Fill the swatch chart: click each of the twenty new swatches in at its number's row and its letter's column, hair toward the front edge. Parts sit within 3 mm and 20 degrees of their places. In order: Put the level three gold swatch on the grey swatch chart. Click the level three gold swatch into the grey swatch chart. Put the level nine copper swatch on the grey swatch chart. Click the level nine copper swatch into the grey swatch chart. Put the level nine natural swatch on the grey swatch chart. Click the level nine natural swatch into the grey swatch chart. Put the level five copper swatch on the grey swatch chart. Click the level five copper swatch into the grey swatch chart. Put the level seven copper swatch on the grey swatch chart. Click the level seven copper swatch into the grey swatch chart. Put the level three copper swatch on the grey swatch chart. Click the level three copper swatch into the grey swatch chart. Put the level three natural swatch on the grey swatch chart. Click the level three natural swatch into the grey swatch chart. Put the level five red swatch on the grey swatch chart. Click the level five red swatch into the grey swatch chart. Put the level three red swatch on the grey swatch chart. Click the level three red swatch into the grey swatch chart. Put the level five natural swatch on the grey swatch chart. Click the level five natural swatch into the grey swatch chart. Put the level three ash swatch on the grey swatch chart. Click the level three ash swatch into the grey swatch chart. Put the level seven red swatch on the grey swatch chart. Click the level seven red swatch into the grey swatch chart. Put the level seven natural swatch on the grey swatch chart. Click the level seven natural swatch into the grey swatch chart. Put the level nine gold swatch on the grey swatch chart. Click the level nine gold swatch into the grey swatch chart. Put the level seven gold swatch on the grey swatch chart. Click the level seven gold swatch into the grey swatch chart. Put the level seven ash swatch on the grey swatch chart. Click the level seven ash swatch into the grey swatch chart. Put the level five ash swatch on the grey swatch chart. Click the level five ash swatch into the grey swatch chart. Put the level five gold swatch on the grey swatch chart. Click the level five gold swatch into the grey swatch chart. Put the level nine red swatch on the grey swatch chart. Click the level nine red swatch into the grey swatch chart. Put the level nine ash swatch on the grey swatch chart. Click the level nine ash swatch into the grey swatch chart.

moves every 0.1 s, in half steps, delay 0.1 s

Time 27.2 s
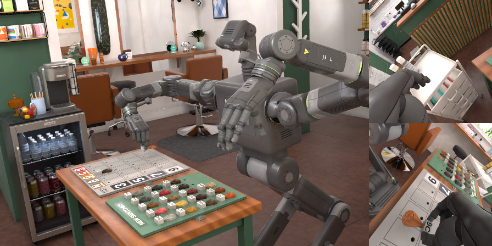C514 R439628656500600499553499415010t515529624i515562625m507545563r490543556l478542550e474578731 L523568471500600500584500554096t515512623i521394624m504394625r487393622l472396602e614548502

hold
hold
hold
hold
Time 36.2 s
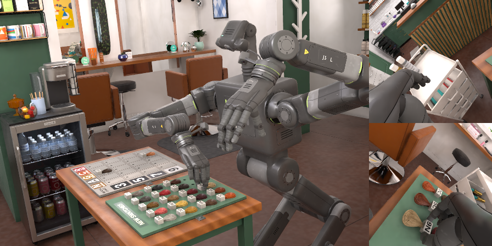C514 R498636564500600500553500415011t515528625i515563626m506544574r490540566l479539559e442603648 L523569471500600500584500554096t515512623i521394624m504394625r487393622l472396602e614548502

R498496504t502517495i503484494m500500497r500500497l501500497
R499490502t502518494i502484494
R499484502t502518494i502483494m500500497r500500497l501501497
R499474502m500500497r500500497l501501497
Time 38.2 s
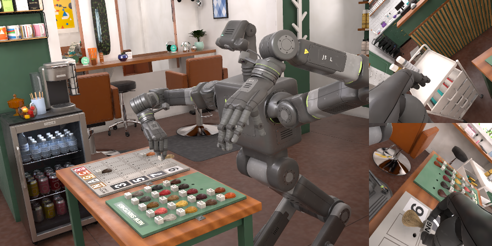C514 R460629622500600499553500415010t515529624i515562625m506545562r490543556l478542550e458589717 L523568471500600500584500554096t515512623i521394624m504394625r487393622l472396602e614548502

R496506505
hold
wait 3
R501500498
hold
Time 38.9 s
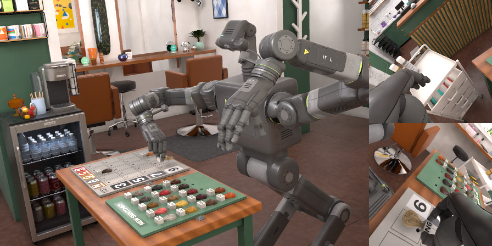C514 R460630623500600500553500415010t515529624i515562625m506545562r490543556l478542550e458589717 L523568471500600500584500554096t515512623i521394624m504394625r487393622l472396602e614548502

hold
hold
R500506504
R501514507
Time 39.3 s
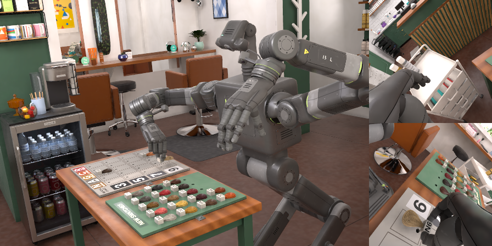C514 R460631623500600500553500415010t515529624i515562625m506545562r490543556l478542550e458589717 L523568471500600500584500554096t515512623i521394624m504394625r487393622l472396602e614548502

R501518507
R500516504
R499514502
R500512500
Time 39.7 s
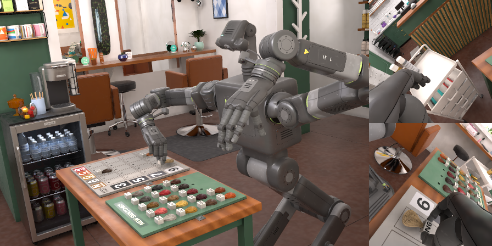C514 R460634624500600500553500415010t515529624i515562625m506545562r490543556l478542550e459590718 L523568471500600500584500554096t515512623i521394624m504394625r487393622l472396602e614548502

R500510500
R500508500
hold
hold
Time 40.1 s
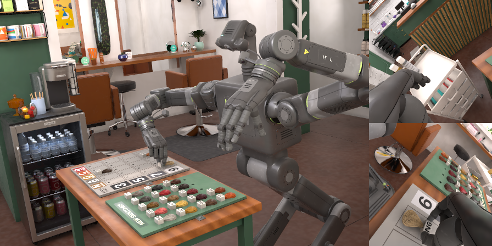C514 R460636624500600500553500415010t515529624i515562625m506545562r490543556l478542550e459590718 L523568471500600500584500554096t515512623i521394624m504394625r487393622l472396602e614548502

hold
R499500502t501509498i501492498
R499502502t499500500i500499500
Rt500499500i500501500
R500500500t500498500i500501500
R500498500t500498500i500502500
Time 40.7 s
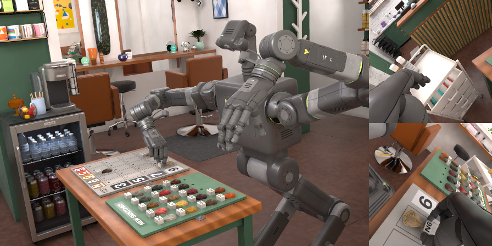C514 R460636624500600500553500415013t515527624i515564626m506545562r490543556l478542550e459590718 L523568471500600500584500554096t515512623i521394624m504394625r487393622l472396602e614548502

R500494500t500497500i500502500
R498486499497500497500t500495500i500507500m500499504r500500503l500499503
R499480497494500495500t500496500r500499504
R502476490490500493500m500498508r500498507l501498506
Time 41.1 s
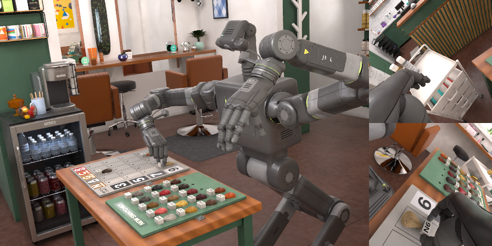C514 R460634623502600498553498415019t515523624i515570626m506544565r490542558l478541553e459590718 L523568471500600500584500554096t515512623i521394624m504394625r487393622l472396602e614548502

R508478482490498493500m500499507l501499503
R511486476492498494500m500500506r500500504
R511498476493500497500r500500502l500500502
R507510484m500500502r500500502
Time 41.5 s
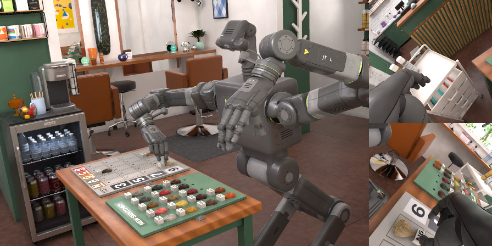C514 R462631619505600492553491416021t515522624i515572626m506544572r490541563l478540556e458591717 L523568471500600500584500554096t515512623i521394624m504394625r487393622l472396602e614548502

R506518492m500500502r500500502
R503524499r500500502l500500502
R500532500t500501500
R500532500r500499501
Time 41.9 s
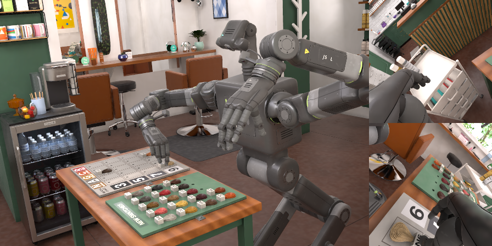C514 R463633618504600491553491416021t515522623i515572626m507543574r490541566l478539559e458592716 L523568471500600500584500554096t515512623i521394624m504394625r487393622l472396602e614548502

R500530500l501500501
R500530500
Rt501500502
Rt500500502
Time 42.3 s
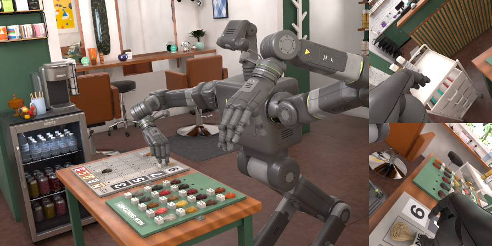C514 R462633618503600493553492415020t515523623i515572626m507543574r490540566l479539560e457592716 L523569471500600500584500554096t515512623i521394624m504394625r487393622l472396602e614548502

R502516501496498494500
R503494499t500500502
R502478495e499490502
R505468489t501500501
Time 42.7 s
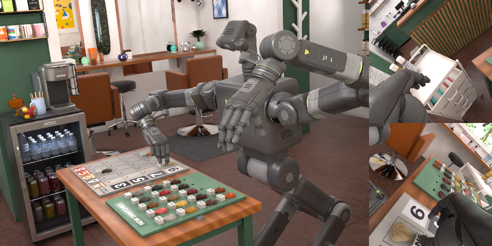C514 R463631617505600492553491416020t515522625i515572626m507543574r490540566l479539560e457591715 L523569471500600500584500554096t515512623i521394624m504394625r487393622l472396602e614549502

R516470474498500499500t500500499
R536480450502500501500
R550490424
R562496403503500503500
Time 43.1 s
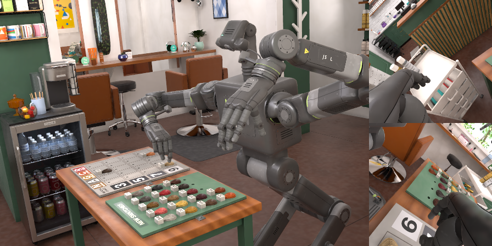C514 R469627608505600493553491416020t515523624i515572626m507543574r490540566l479539560e451594707 L523568471500600500584500554096t515512623i521394624m504394625r487393622l472396602e614548502

R569498391503500503500e440524370
R573496388503500503500e447514355
R572498390503502503500
R572498390504502502500
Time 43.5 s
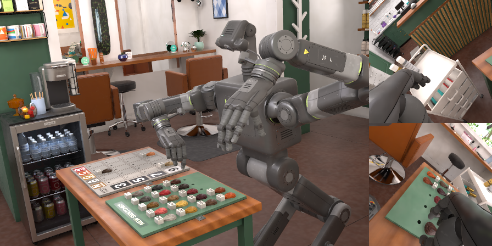C514 R483627586503600496553495416020t515522624i515572626m507543574r490540566l479539560e440597678 L523569471500600500584500554096t515512623i521394624m504394625r487393622l472396602e614548502

R572498390504500502500
R572498390503500503500
R569500397503500503500
R557500412
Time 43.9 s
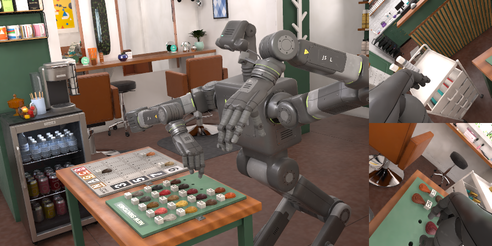C514 R497627564501600499553499416020t515522624i515572626m507543574r490540566l479539560e440598647 L523569471500600500584500554096t515512623i521394624m504394625r487393622l472396602e614548502

R547504431501500503500
R532510453
R519512473
hold
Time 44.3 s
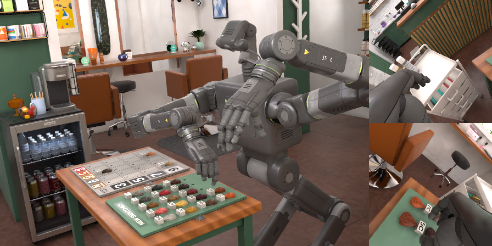C514 R504629553500600500553500415020t515522624i515572626m507543574r490540566l479539560e445598633 L523569471500600500584500554096t515512623i521394624m504394625r487393622l472396602e614548502

hold
hold
hold
hold
hold
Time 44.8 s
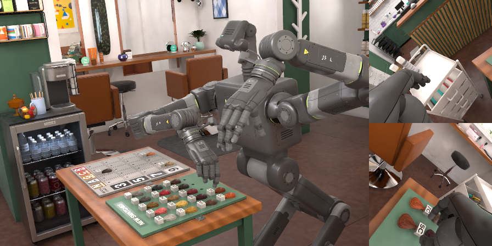C514 R505629553500600500553500415020t515522624i515572626m507543574r490540566l479539560e445598633 L523569471500600500584500554096t515512623i521394624m504394625r487393622l472396602e614548502

hold
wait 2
R500512504e499500502
R502528505t500502500i500496500
R500532504t500505500i500494500
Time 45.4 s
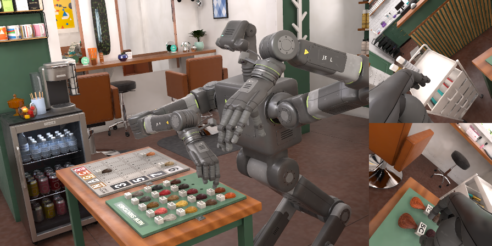C514 R505632553500600500553500415020t515523624i515571626m507543574r490540566l479539560e445599634 L523569471500600500584500554096t515512623i521394624m504394625r487393622l472396602e614548502

R501526503i500494500
R501518503t500504500i500494500
R501510503t500504500i500494500
Rt500504500i500494500
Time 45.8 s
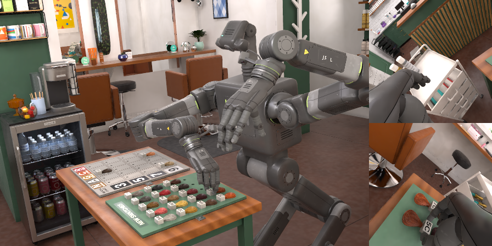C514 R505636553500600500553500416011t515527624i515564626m507544574r490540566l479539560e445601635 L523569471500600500584500554096t515512623i521394624m504394625r487393622l472396602e614548502

Rt500502500i500496499
R499498502t501508498i502490497m500500498r500501498l500500499
R499496502t501515495i503484494m500500497r500500497l500500497
R499490502t501517495i503482494
